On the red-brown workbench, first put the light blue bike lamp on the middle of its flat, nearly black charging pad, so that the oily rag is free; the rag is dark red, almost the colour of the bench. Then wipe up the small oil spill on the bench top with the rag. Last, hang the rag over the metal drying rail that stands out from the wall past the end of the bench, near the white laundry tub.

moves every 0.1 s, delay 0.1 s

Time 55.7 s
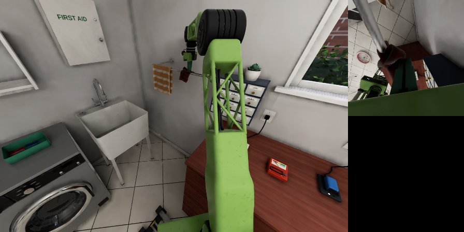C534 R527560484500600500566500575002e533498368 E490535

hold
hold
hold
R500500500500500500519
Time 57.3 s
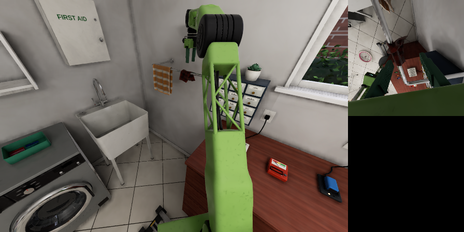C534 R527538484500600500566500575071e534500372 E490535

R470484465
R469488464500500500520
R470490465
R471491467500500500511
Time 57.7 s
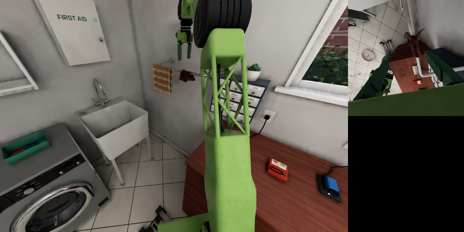C534 R514531469500600500566500575098e528491358 E490535

R478493474
R485496483
R492498491
hold
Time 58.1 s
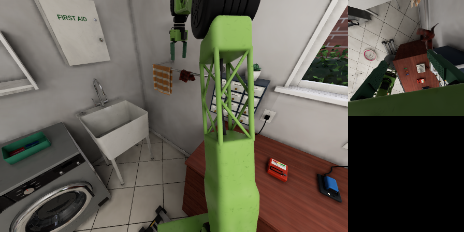C534 R505529459500600501566499575104e525485347 E490535

hold
hold
hold
R500500500
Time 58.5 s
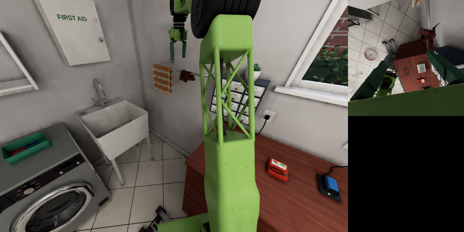C534 R505529458500600500566500575104e525485346 E490535

hold
hold
hold
hold
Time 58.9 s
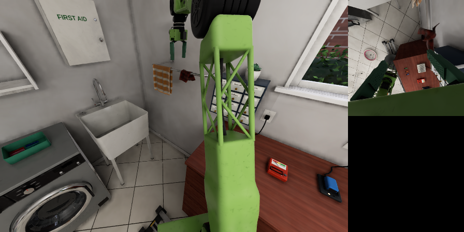C534 R505529458500600500566500575104e525485346 E490535

hold
hold
hold
hold
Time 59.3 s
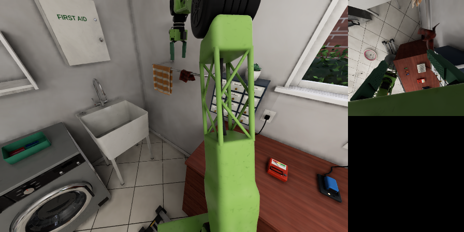C534 R505529458500600500566500575104e525485346 E490535

hold
hold
hold
hold
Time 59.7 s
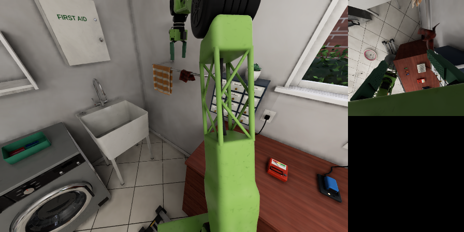C534 R505529458500600500566500575104e525485346 E490535

hold
hold
hold
hold
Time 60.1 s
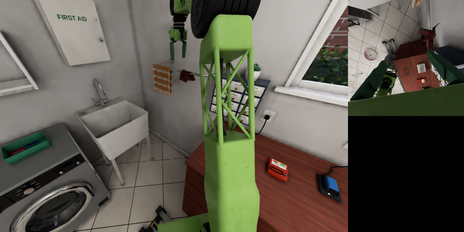C534 R505529458500600500566500575104e525485346 E490535

done
